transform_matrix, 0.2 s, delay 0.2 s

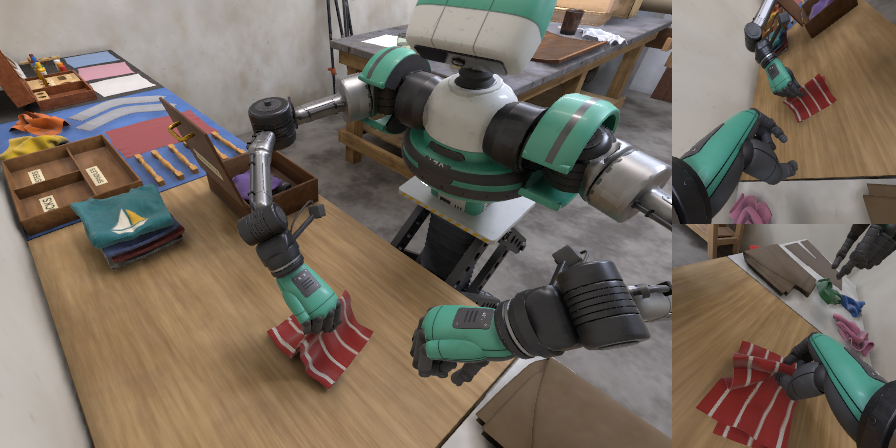R 488 51 64, -8 -1 -100, -8 100 0, 0, tips 16 43 122, 16 57 124, 7 45 63, -10 43 56, -22 42 51. L 470 273 183, 9 0 -100, -34 94 -3, 19, tips 15 -23 125, 15 -71 126, 7 -44 74, -10 -40 66, -21 -39 59. Base. Camera 749 384 641, -51 -59 -63, -75 66 0
right matrix: -0.994 -0.075 -0.079 0.488 -0.075 0.997 -0.007 0.051 0.079 -0.001 -0.997 0.064; gripper: 0.000; thumb: 0.016 0.043 0.122; index: 0.016 0.057 0.124; middle: 0.007 0.045 0.063; ring: -0.010 0.043 0.056; little: -0.022 0.042 0.051
left matrix: -0.938 -0.336 0.087 0.470 -0.338 0.941 0.002 0.273 -0.083 -0.028 -0.996 0.183; gripper: 0.019; thumb: 0.015 -0.023 0.125; index: 0.015 -0.071 0.126; middle: 0.007 -0.044 0.074; ring: -0.010 -0.040 0.066; little: -0.021 -0.039 0.059
base: 0.000 0.000 0.000

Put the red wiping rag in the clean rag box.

right matrix: -0.994 -0.075 -0.079 0.488 -0.075 0.997 -0.007 0.050 0.079 -0.001 -0.997 0.085; thumb: 0.021 0.078 0.099; index: 0.024 0.021 0.101; ring: -0.011 0.043 0.056; little: -0.021 0.041 0.052
left matrix: -0.938 -0.336 0.087 0.470 -0.338 0.941 0.002 0.273 -0.083 -0.027 -0.996 0.183; gripper: 0.020; middle: 0.006 -0.044 0.074
